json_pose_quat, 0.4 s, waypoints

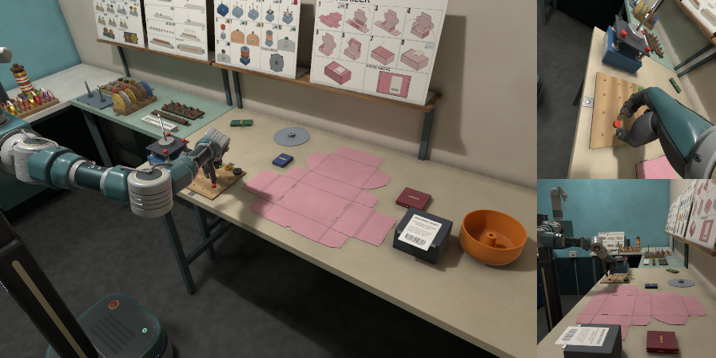R 497 -302 51, 0 0 -100, 46 89 0, 27, tips 15 26 124, 24 68 125, 6 68 126, -10 40 66, -21 39 59. Base. Camera -199 -1174 834, 60 53 -60, 60 -79 -9
{"arm": {"position": [0.497, -0.302, 0.051], "rotation": [0.002, 0.236, 0.972, 0.000], "gripper": 0.027, "thumb": [0.015, 0.026, 0.124], "index": [0.024, 0.068, 0.125], "middle": [0.006, 0.068, 0.126], "ring": [-0.010, 0.040, 0.066], "little": [-0.021, 0.039, 0.059]}, "base": [0.000, 0.000, 0.000]}

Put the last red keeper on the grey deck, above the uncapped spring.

{"arm": {"position": [0.498, -0.301, 0.023], "middle": [0.006, 0.069, 0.125]}}
